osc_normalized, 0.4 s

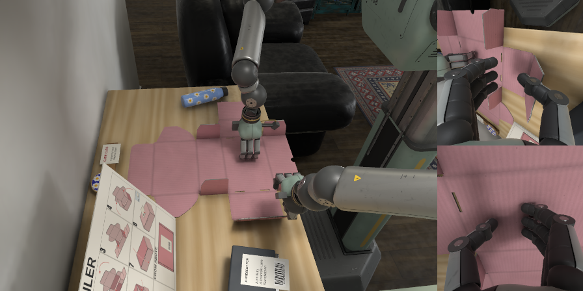R 411 -43 20, 0 0 -100, 0 100 0, 37, tips 0 -29 144, 23 26 146, 0 26 146, -23 26 146. L 357 229 116, -1 -55 -83, 1 83 -55, 31, tips 0 21 143, 23 -28 147, 0 -28 147, -23 -28 147. Base. Camera 618 734 852, -10 -69 -72, -99 10 3

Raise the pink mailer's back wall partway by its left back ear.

[0.000, 0.000, 0.000, 0.000, 0.000, 0.000, 0.38, 0.000, 0.000, 0.000, 0.000, 0.000, 0.000, 0.000, 0.000, 0.000, 0.000, 0.000, 0.000, -0.001, -0.005, 0.003, 0.000, 0.000, 0.000, 0.38, 0.000, 0.049, 0.011, 0.000, 0.000, 0.000, 0.000, 0.000, 0.000, 0.000, 0.000, 0.000, 0.000, 0.000, 0.000]
